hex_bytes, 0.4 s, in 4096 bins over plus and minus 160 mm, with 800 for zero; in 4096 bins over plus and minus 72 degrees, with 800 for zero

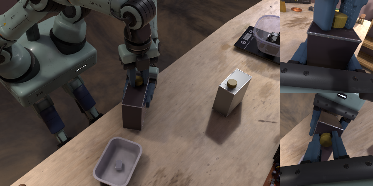R -1 597 587, 0 100 0, 94 0 33, 26. L -5 665 567, -20 10 -97, -98 0 20, 60. Camera 724, 1 74 67, 100 -1 0

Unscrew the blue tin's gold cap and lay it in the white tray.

8007FD8048038022C3FF8800800800800800800775
